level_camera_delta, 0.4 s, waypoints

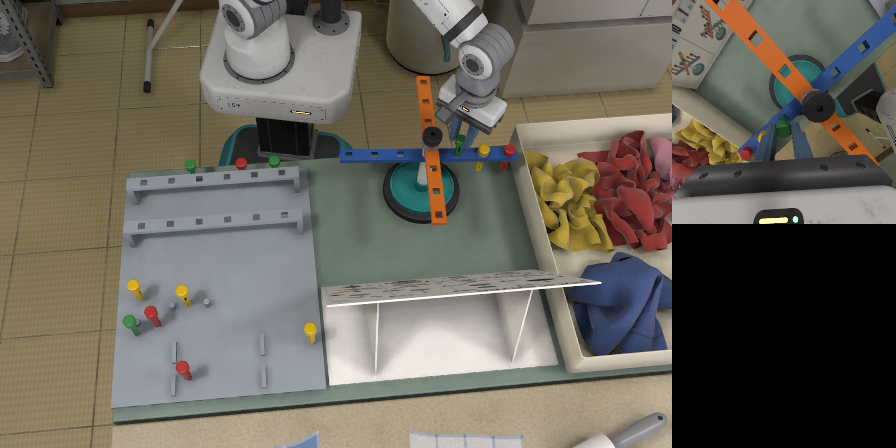R 245 1023 782, 0 100 0, -79 0 61, 21. Camera 1208, 1 87 50, 100 -1 0

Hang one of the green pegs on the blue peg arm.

R499532500499499500479
